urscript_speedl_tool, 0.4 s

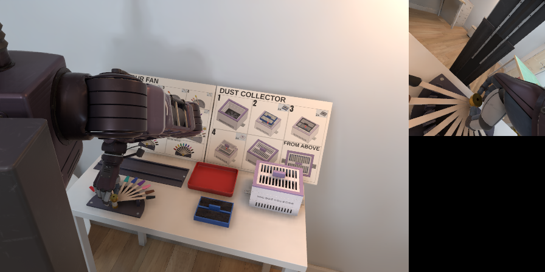R -251 686 670, 1 100 0, -20 0 -98, 17, tips 14 19 90, 14 60 92, 6 37 62, -8 34 56, -18 33 50. Base. Camera 722, 3 55 84, 100 -5 0

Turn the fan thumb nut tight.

speedl(in_tool([0.001, 0.002, 0.000, -0.01, -0.02, 0.06]), a=5)
rq_move(223)
set_thumb([0.000, 0.010, 0.000])
set_index([0.002, -0.011, 0.001])
set_middle([0.000, 0.000, 0.000])
set_ring([0.000, 0.000, 0.000])
set_little([0.000, 0.000, 0.000])
set_base([0.000, 0.000, 0.000])
